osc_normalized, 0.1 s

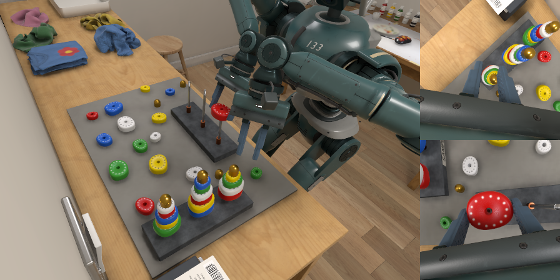R 395 56 167, 43 16 -89, 33 -94 -1, 67. L 450 308 255, 27 30 -91, 74 -68 0, 25. Base. Camera 716 672 700, -31 -65 -69, -93 37 6

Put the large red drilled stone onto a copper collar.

[0.004, 0.002, -0.052, 0.000, 0.000, 0.000, -0.04, 0.000, 0.000, 0.000, 0.000, 0.000, 0.000, 0.55, 0.000, 0.000, 0.000]
